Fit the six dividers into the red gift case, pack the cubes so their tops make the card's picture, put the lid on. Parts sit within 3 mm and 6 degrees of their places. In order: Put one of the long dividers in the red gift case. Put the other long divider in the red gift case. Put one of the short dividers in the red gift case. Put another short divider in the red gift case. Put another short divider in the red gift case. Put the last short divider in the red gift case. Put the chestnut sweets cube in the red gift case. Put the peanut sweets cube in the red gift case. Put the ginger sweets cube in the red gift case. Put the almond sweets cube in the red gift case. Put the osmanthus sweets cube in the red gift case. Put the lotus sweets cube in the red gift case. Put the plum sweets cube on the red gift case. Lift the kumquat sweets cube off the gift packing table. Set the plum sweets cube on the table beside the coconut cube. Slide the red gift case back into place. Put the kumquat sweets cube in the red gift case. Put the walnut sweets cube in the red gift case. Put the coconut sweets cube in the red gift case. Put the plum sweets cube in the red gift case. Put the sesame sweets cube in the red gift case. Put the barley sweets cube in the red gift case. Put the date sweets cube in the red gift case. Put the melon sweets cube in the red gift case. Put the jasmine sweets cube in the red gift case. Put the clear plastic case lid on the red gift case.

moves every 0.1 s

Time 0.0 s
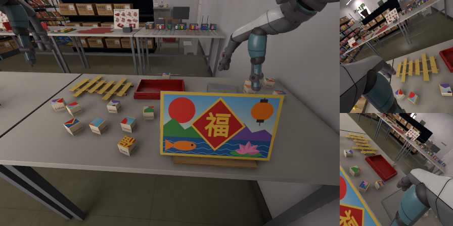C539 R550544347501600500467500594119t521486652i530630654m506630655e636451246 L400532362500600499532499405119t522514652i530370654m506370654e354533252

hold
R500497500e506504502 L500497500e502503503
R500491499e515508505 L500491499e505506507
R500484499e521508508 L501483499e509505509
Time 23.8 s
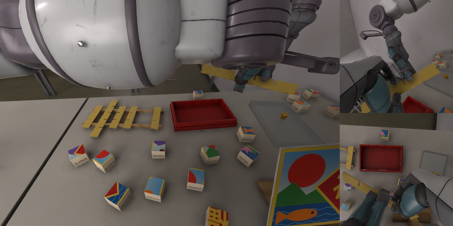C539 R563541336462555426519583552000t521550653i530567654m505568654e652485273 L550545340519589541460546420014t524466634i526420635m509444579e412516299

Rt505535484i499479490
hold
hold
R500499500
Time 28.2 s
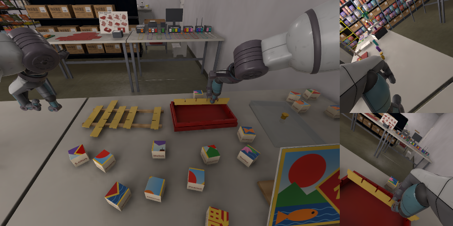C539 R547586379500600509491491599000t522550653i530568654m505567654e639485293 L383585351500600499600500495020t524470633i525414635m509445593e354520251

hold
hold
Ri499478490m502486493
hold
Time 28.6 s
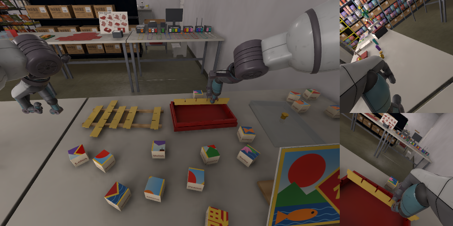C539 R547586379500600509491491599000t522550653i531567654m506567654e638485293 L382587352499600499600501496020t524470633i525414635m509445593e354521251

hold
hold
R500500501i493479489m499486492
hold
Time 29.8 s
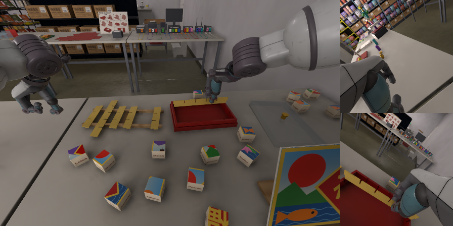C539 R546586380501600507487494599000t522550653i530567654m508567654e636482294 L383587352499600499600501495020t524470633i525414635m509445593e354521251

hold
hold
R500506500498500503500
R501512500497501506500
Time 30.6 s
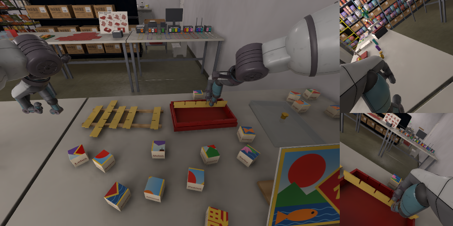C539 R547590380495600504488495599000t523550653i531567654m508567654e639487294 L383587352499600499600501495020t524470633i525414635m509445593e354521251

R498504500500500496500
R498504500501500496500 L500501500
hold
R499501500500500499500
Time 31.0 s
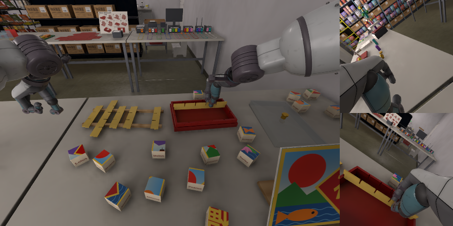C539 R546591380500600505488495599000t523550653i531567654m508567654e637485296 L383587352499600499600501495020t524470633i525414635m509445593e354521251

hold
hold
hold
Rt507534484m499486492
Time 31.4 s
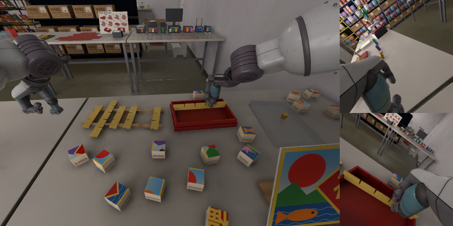C539 R546592380500600504488496599000t523550653i531567654m508567654e636485296 L383587352499600499600501495020t524470633i525414635m509445593e354521251

R500501500
R500503500501500499500
R500505500
R500505500
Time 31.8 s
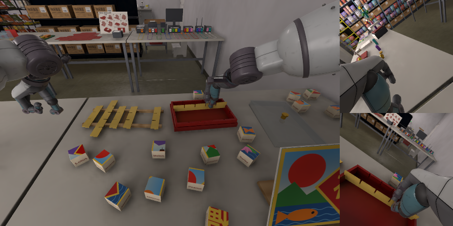C539 R546593380501600505488495599000t523550653i531567654m507567654e636485297 L383587352499600499600501495020t524470633i525414635m509445593e354521251

R500506500
R500506500
R500507500
R500506500
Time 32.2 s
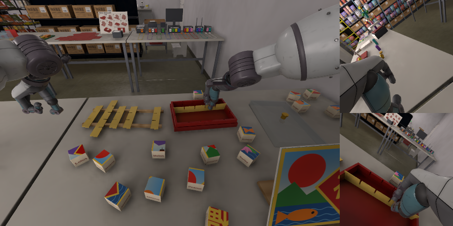C539 R546595380501600505488495599000t523550653i531567654m507567654e636487298 L383587352499600499600501495020t524470633i525414635m509445593e354521251

R500506500
R500505500
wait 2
R500501500t506528488i498483492m500488494
R500500500t502511497i499493498m500495498
Rt500499500i500501500m501500500
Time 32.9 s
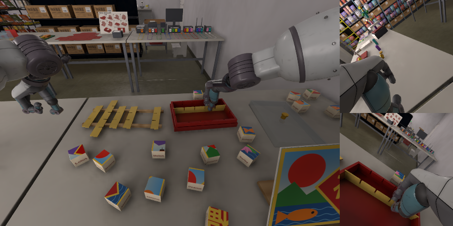C539 R546596380501600505488495599000t522549654i531567654m506567654e636488298 L383587352499600499600501495020t524470633i525414635m509445593e354521251

Rm501501500
hold
Rt500500499i500500499m500501499
Rt500498500i500502500m500502500
R500499500t500493500i500507500m499507500
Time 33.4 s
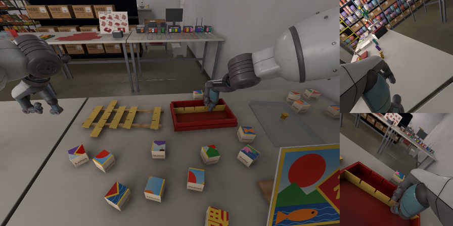C539 R546597380501600505488495599002t522547653i531570654m507570654e636488298 L383587352499600499600501495020t524470633i525414635m509445593e354521251

R500491500t500489499i499511500m499510500
R500481500t500489499i499511500m499510500
R500469500t499493500i499506500
R500464500
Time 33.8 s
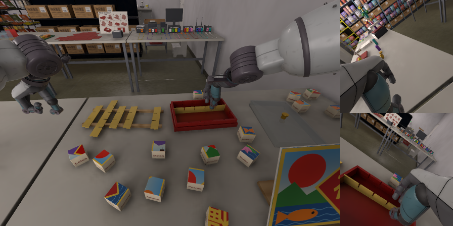C539 R546592380501600505488495599024t522536653i531581654m506580654e636485295 L383587352499600499600501495020t524470633i525414635m509445593e354521251

R500467500
R500476500e499486490
R500487501e499491494
R500495501e499496498
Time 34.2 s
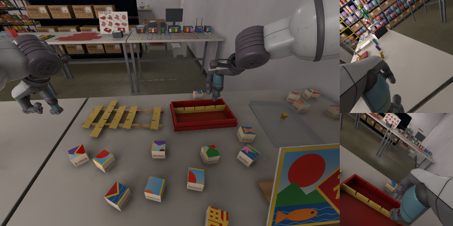C539 R546580380501600505488495599027t521534653i530581654m506581654e636479291 L383587352499600499600501495020t524470633i525414635m509445593e354521251

Re500499500
hold
hold
R494493498505498503500 L503490501
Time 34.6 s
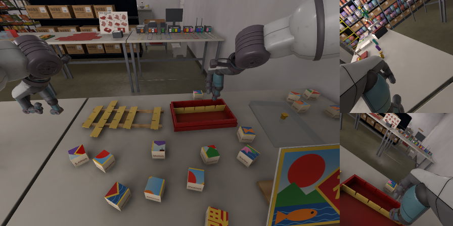C539 R546580380501600505488495599027t521534653i530581654m506581654e636479291 L383587352499600499600501495020t524470633i525414635m509445593e354521251

R487484495511495507500 L509481503
R481474492517492511500 L528482510e516478517
R476469490522491513500 L547491516e526474531
R473467490525490515500 L559497522500500500500e537471541
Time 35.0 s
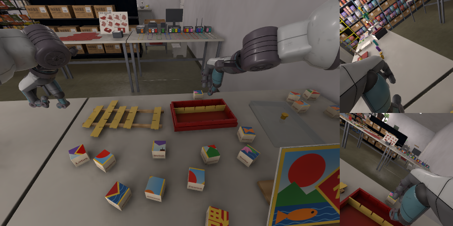C539 R540572379490597522482477596027t521534653i530581654m506581654e647491286 L390582354500600500600500495020t524470633i525414635m509445593e360514258

R471467490525489516500 L561501523e538480541
R471467490525489516500 L560501523e540484540
R470465490526489516500 L558502520e542485538
R471467490526489516500 L548511516e536493532
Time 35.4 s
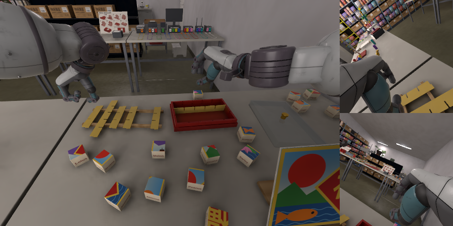C539 R528557376467580550478442578027t521534653i530581654m506581654e657512283 L414582363499600500600501496020t524470633i525414635m509445593e376507274

R473469492524489515500 L536520513e526505525
R477476493520491512500 L520529508500499499500e514514517
R483483495515493509500 L508531504e505516510
R490490497 L501527501e501513505
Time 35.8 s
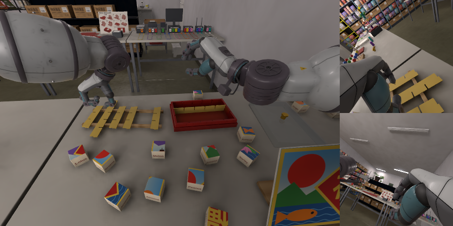C539 R516543374447552567483416552027t521534653i530581654m506581654e657519286 L427592368500600499600500497020t524470633i525414635m509445593e384511282

R496497499503498503500 L500523499
R499499500 L500513499
hold
hold
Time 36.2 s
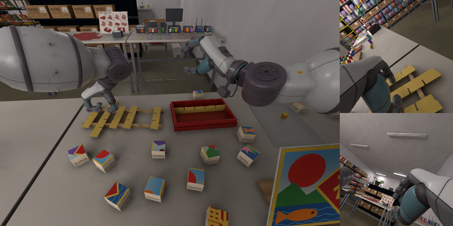C539 R515542373444549567484414549027t521534653i530581654m506581654e657520286 L427598367500600499600500496020t524470633i525414635m509445593e383514282

hold
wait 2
L500502500
L500505500
L500507500500501500500
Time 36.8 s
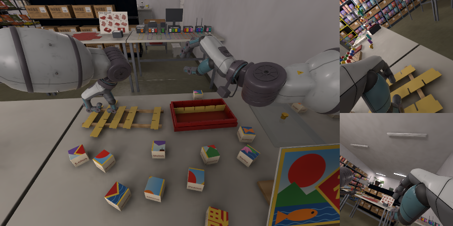C539 R515542373444549567484414549027t521534653i530581654m506581654e657520287 L427599367500600500600500496020t524470633i525414635m509445593e383514283

L500507500
L500506500
L500506499
L500506499
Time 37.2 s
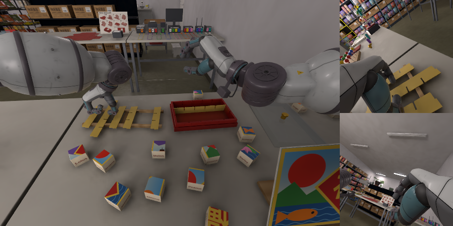C539 R515542373444549567484414549027t521534653i530581654m506581654e657520287 L427601367500600500600500496020t524470633i525414635m509445593e383516283

L500507500500500501500
L499506500
L500506500
L500506500
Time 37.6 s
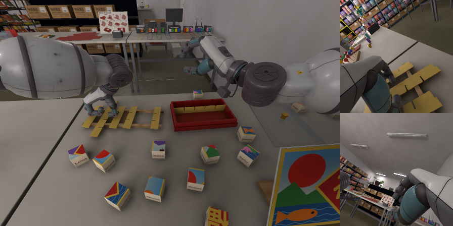C539 R515542373444549567484414549027t521534653i530581654m506581654e657520287 L427604367499600500600501496020t524470633i525414635m509445593e383517283

hold
hold
L500500500
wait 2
R501500500 Lt500497500i500503500
R501500499 Lt500495500i500505500
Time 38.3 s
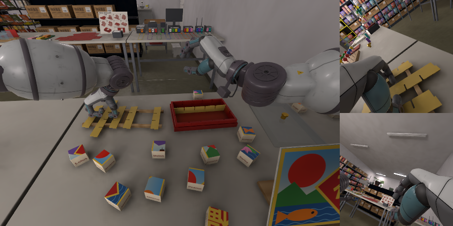C539 R516542373444549567484414549027t521534653i530581654m506581654e657520286 L427605367499600500600501496019t524469633i525415635m509445593e383518283

Li500505500
Li501505500
Lt500498500
Lt500502499i500502499
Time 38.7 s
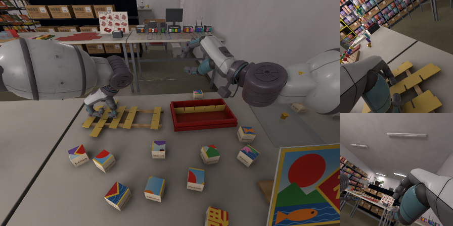C539 R516542373444549567484414549027t521534653i530581654m506581654e657520286 L427605367499600500600501496013t524466634i526420636m509445593e383518284

Lt501499498i501503498m500500498
L500499500t501496498i501505498m500501496
L500490500e499491497
L500478500t500494498i500506498m500500496e501484497
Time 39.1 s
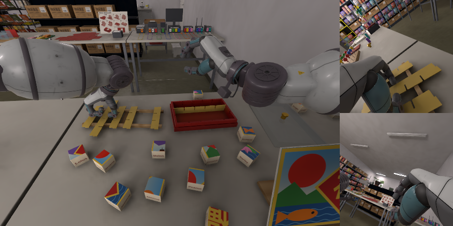C539 R516542373444549567484414549027t521534653i530581654m506581654e657520286 L427604367499600500600501495013t524466633i526420636m509446590e383517283

L503467501499501499500m500500496
L508462503498503498500m500500496
L521463508495509494500m500500496
R499501502 L536465513492516491500e515485507
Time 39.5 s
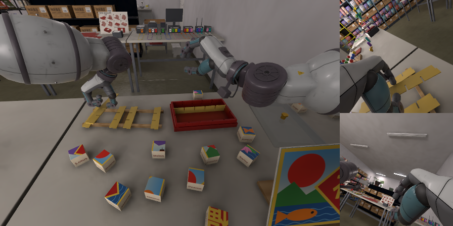C539 R516542373444549567484414549027t521534653i530581654m506581654e657520286 L431590369503600497599497490013t524466634i526420636m509446585e384510282

R494505507 L548468517489520489500m500500496e522488512
R489510513 L553469519489522488500e526493516
R483516519 L554472520488522487500m500499497e529498518
R479517523 L553472520488523486500e532498519
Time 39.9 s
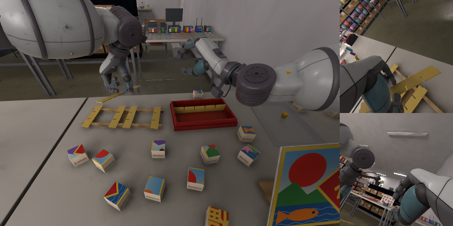C539 R512545378444549567484414549027t521534653i530581654m506581654e652516293 L451577375515596478591478464013t524466634i526420636m509445580e395506288

R481516520500499499500 L554472520488523486500
R487512515 L554472519489522486500
R494506508 L554473518489521487500
R498502503 L550475517490520488500e549503521
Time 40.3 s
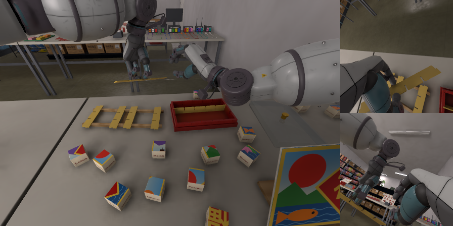C539 R506551384444549567483415549027t521534653i530581654m506581654e644512301 L474565381522587456570454445013t524466634i526420636m509445580e412508297

L540481513492516490500e543501516
L527486509495511493500
L513494504498505496500
L504497502499502498500
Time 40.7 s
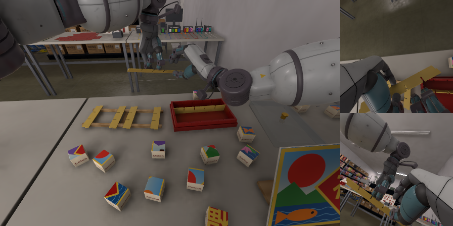C539 R506551384444549567483414549027t521534653i530581654m506581654e644512301 L486559385522580445555443439013t524466634i526420636m509445580e425509302

L499500500
hold
hold
R497505504497504504500t500505500i500498501m500496500
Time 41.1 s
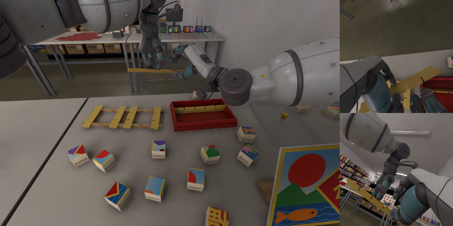C539 R506551384444549567483414549027t521534653i530581654m506581654e644512301 L486559385522580444554442439013t524466634i526420636m509445580e426509302

R493511507495507506500t500506500i500497501m500495500
R489514510495506505500t500506500i500496500m500495500
R488512512497503503500t500505500i500494500m500495500
R490508511t500505500i500494500m500495500
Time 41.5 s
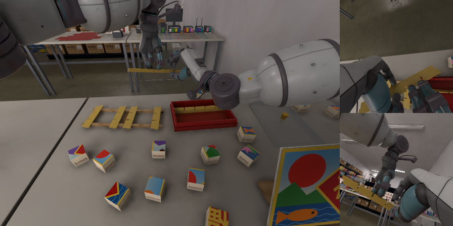C539 R502555388445550568492417555015t521541653i530577655m506576655e637511308 L486559385522580444554442439013t524466634i526420636m509445580e426509302

R493506508t500505500i500494500m500495500
R496503504t500505500i500494500m500495500
Rt500505500i500494500m500495500
R500500501t500505500i500494500m500495500
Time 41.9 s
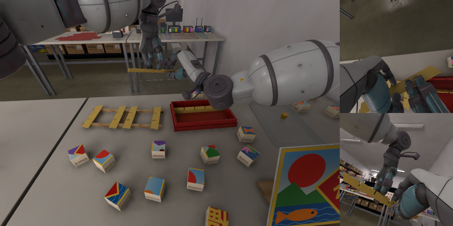C539 R500557390445549568493417555002t521547654i530569655m506569655e634510311 L486559385522580444554442439013t524466634i526420636m509445580e426509302

Rt500501499i500498499m500499499
Rt501513495i499491496m500496497
Rt503526489i499484492m500493495
Rt504534485i499479490m501489495
